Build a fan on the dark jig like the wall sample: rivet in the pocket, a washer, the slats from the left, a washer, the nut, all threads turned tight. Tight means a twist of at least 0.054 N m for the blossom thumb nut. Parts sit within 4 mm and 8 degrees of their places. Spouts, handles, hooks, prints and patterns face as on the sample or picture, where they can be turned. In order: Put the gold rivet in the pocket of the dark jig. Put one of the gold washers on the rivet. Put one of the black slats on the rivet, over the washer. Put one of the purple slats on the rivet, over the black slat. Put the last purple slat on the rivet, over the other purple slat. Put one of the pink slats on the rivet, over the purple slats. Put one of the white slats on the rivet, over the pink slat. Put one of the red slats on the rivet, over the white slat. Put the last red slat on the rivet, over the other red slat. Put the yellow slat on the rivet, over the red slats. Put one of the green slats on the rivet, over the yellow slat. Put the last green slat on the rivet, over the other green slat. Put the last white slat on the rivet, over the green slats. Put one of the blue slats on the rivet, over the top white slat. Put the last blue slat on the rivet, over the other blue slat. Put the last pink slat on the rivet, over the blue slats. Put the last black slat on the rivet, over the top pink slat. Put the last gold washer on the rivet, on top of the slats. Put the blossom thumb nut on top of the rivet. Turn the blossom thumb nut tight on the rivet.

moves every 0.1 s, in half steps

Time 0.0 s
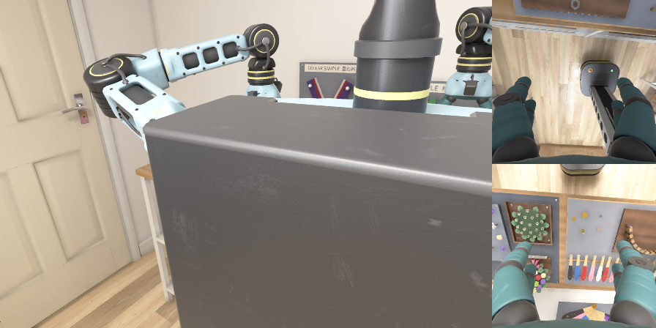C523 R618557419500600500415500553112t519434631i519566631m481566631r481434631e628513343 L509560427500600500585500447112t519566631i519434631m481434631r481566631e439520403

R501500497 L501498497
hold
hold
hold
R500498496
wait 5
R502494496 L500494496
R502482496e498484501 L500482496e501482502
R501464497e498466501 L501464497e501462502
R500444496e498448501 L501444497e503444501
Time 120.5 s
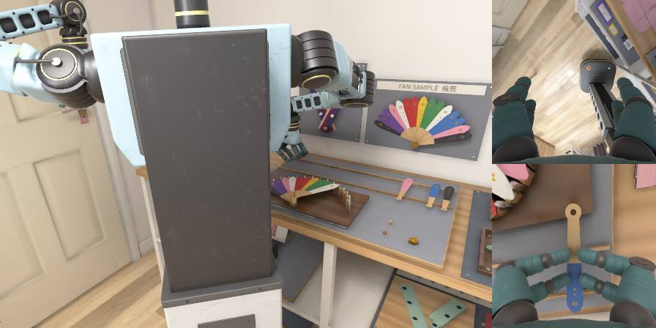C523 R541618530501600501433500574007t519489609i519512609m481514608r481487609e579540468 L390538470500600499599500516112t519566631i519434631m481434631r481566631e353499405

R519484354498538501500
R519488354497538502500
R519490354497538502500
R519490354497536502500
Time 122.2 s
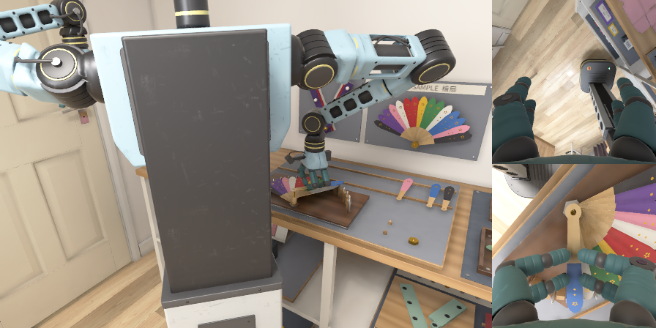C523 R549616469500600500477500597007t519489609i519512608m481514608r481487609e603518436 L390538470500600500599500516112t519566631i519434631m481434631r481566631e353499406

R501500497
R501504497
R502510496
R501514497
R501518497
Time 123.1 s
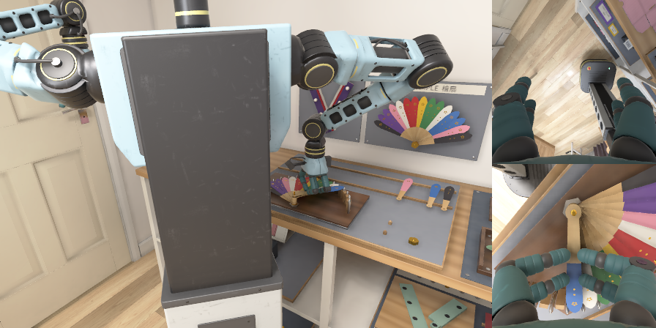C523 R549621468500600500477500597007t519489609i519512609m481514609r481487609e602521437 L390538470500600500599500516112t519566631i519434631m481434631r481566631e353499406

Rt500497500i500504500m500504500r500497500
Rt500494500i500506500m500506500r500494500
Rt500494500i500506500m500504500r500496500
R502500499
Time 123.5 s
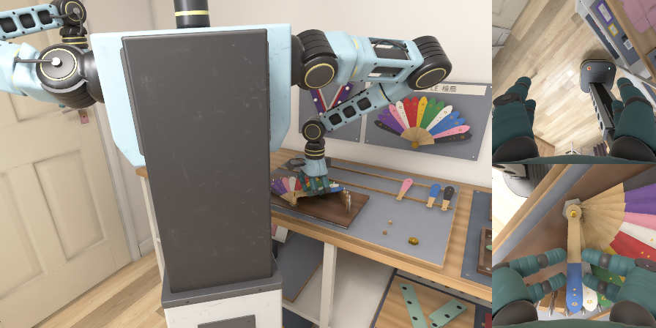C523 R549621468500600500477500597018t519483609i519517609m481518609r481482609e602521437 L390538470500600500599500516112t519566631i519434631m481434631r481566631e353499406

hold
Rt500499500
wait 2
R503488498500498500500
R512476497500496500500
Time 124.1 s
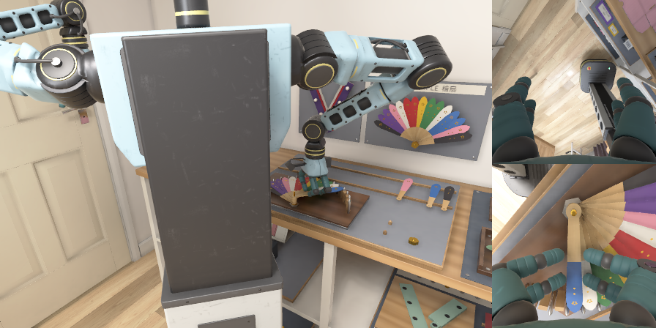C523 R549621468500600500477500597021t519482609i519518609m481519609r481482609e602521437 L390538470500600500599500516112t519566631i519434631m481434631r481566631e353499406

R543468498500490500500
R578466498500482500500
R613470498500474500500e507424440
R634474500500470500500
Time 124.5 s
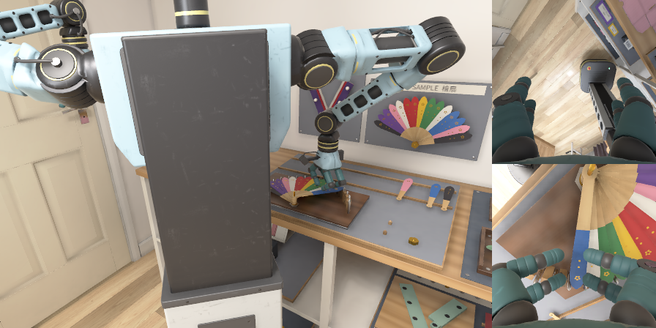C523 R561616468500600500467500594021t519482609i519518609m481519609r481482609e604512431 L390538470500600500599500516112t519566631i519434631m481434631r481566631e353499406

R646482500500468500500
R652490501500466500500
R653496500500466500500
R655498499502464499500
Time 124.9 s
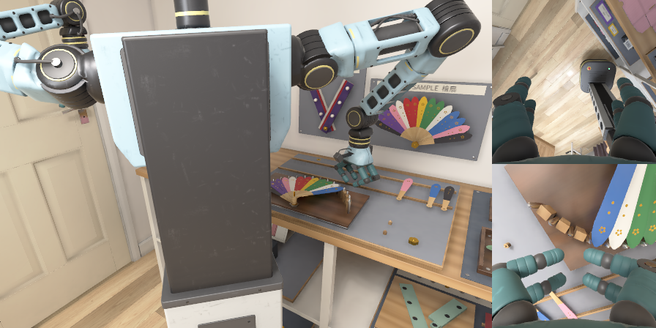C523 R585615469499600499451500587021t519482609i519518609m481519609r481482609e603502423 L390538470500600500599500516112t519566631i519434631m481434631r481566631e353499406

R655498499502464499500
R655496499501464497500
R655496499501466497500
R653498500501466497500
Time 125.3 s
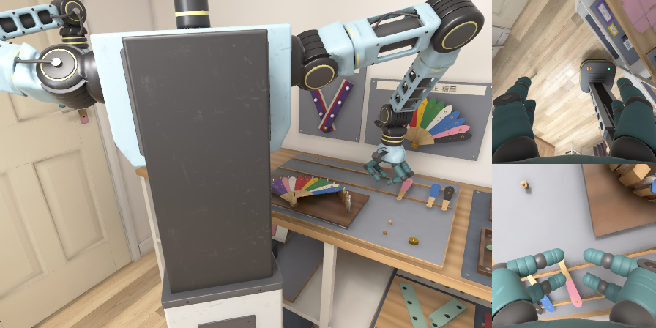C523 R609614469500600500436500577021t519482609i519518609m481519609r481482609e603500422 L390538470500600500599500516112t519566631i519434631m481434631r481566631e353499406

R653500500502466499500
R652504498502466499500
R645524498500468500500
R633546498499474498500
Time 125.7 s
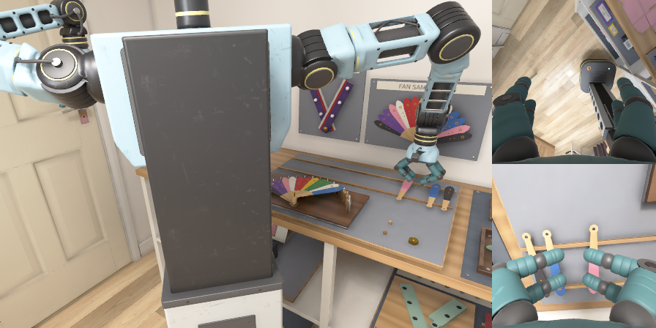C523 R633616469499600500424499565021t519482609i519518609m481519609r481482609e604505423 L390538470500600500599500516112t519566631i519434631m481434631r481566631e353499406

R606562498501482497500
R576566499
R544550500501494497500
hold
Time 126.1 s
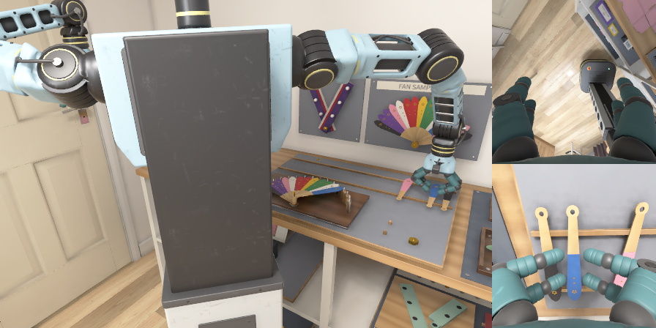C523 R645625470499600500420499560021t519482609i519518609m481519609r481482609e604517432 L391538470500600500599500516112t519566631i519434631m481434631r481566631e353499406

hold
hold
hold
hold
hold
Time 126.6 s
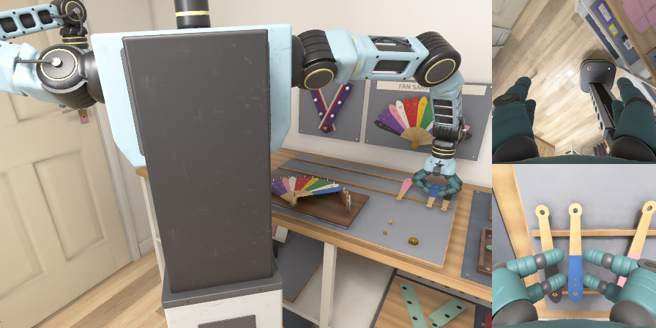C523 R646626470500600500420500559021t519482609i519518609m481519609r481482609e603519433 L390538470500600500599500516112t519566631i519434631m481434631r481566631e353499406

hold
hold
R496500498
hold
hold
R497498499
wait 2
R499498498
R499504498
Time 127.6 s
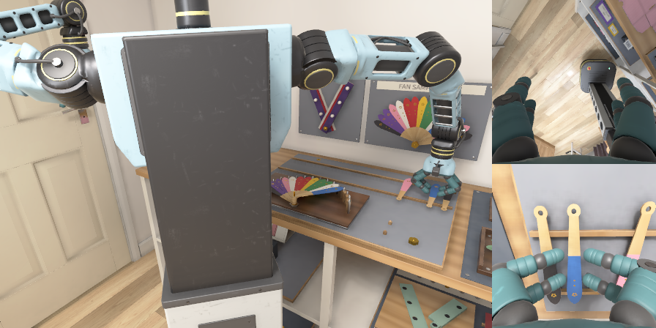C523 R645627470500600500420500559021t519482609i519518609m481519609r481482609e603519433 L390538470500600500599500516112t519566631i519434631m481434631r481566631e353499406

R499514498
R497524499
R497528499
R497524499t500505500i500495500m500495500r500505500
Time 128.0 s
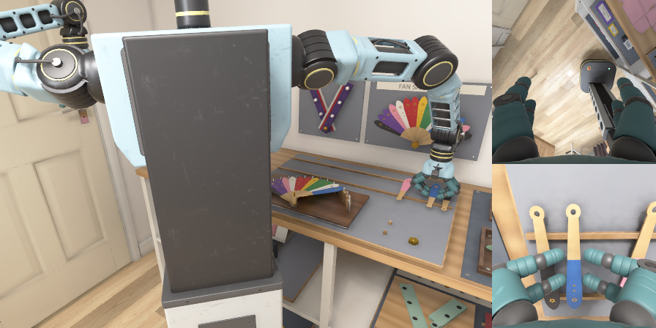C523 R645630470500600500420500559021t519482609i519518609m481519609r481482609e603521435 L390538470500600500599500516112t519566631i519434631m481434631r481566631e353499406

R499512498
R499502498t500505500r500505500
Rt500505500i500495501r500499500
R499498498t500505500i500495500m500501500r500499500
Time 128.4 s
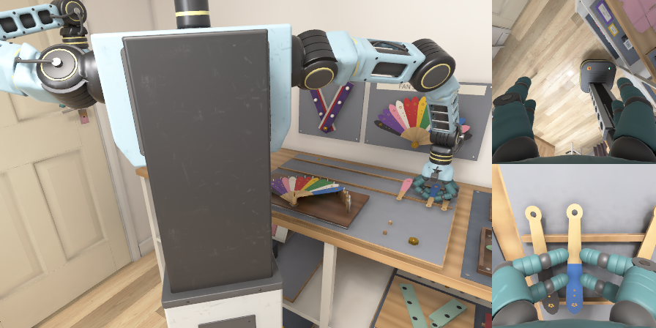C523 R645631470500600500420500559010t519487609i519513609m481515609r481486609e603522436 L390538470500600500599500516112t519566631i519434631m481434631r481566631e353499406

Rt500505500i500495500
Rt500501499i500499499m500498499r500503499
Rt500502498i500496497m500495498r500506497
hold
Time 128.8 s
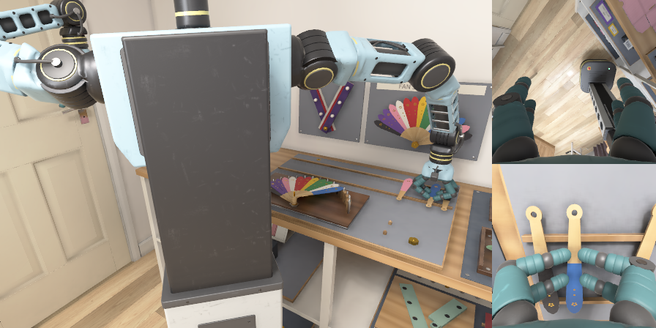C523 R645631470500600500420500559007t519489609i519512609m481514608r481487609e603522436 L390538470500600500599500516112t519566631i519434631m481434631r481566631e353499406

R499494498m500496498
R499484498502502499500
R487468498500506500500
R470448497500512500500
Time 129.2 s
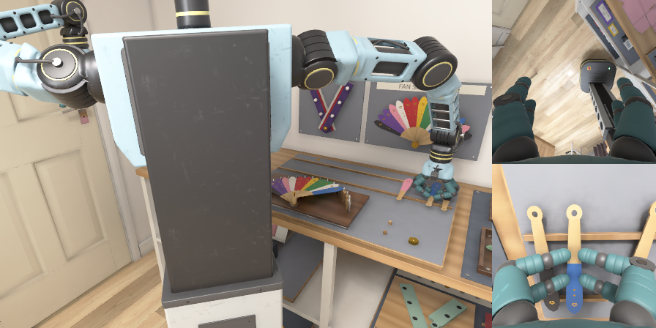C523 R645629470500600500420500560007t519489609i519512609m481514608r481487609e603520434 L390538470500600499599500516112t519566631i519434631m481434631r481566631e353499406

R441432495500522500500
R414422495500530500500
R389428496500536500500e499418431
R371444495500538500500
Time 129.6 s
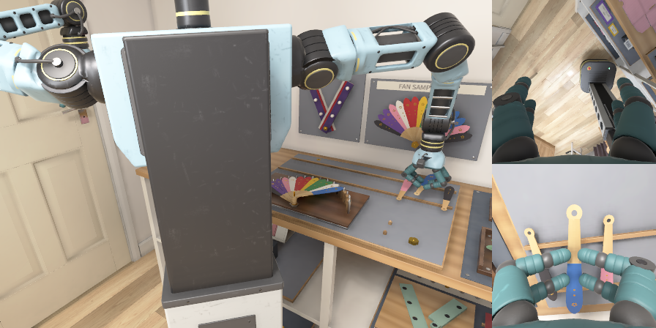C523 R634619469501600500429501571007t519489609i519512609m481514608r481487609e604508425 L390538470500600499599500516112t519566631i519434631m481434631r481566631e353499406

R360464494501540502500
R353480494501540502500
R350490493501540502500
R348496494501540502500
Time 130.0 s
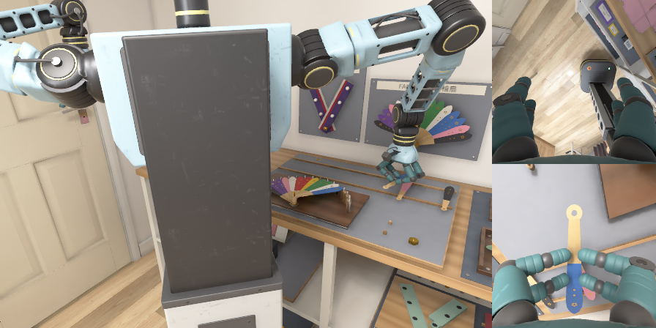C523 R612614469501600500446501584007t519489609i519512609m481514608r481487609e603500420 L390538470500600499599500516112t519566631i519434631m481434631r481566631e353499406

R347498493501540502500
R347500493499540503500
R349500492499540503500
R350500493499540503500
